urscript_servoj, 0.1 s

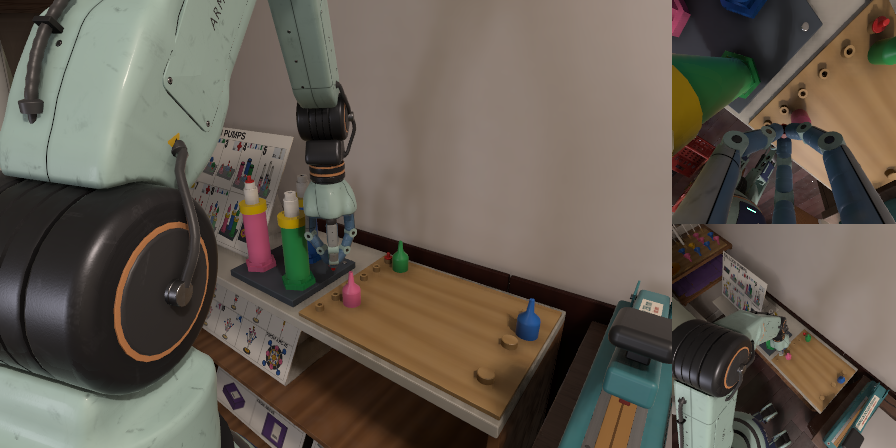R joints -38 28 113 -8 33 106, 347 280 98, 1 0 -100, 47 -88 0, 4, tips 0 -10 147, 9 5 147, -9 5 147. Torso joints 284. Base. Camera -22 -268 448, 52 75 -40, 81 -59 -5
servoj([-0.6561, 0.4950, 1.9685, -0.1482, 0.5750, 1.8572])
rq_move(247)
set_thumb([0.000, -0.010, 0.147])
set_index([0.009, 0.005, 0.147])
set_middle([-0.009, 0.005, 0.147])
set_torso([0.284])
set_base([0.000, 0.000, 0.0000])

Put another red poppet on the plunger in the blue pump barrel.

servoj([-0.6721, 0.4068, 1.9332, -0.1268, 0.7032, 1.8451])
rq_move(255)
set_thumb([0.000, -0.006, 0.145])
set_index([0.004, 0.002, 0.144])
set_middle([-0.004, 0.002, 0.144])
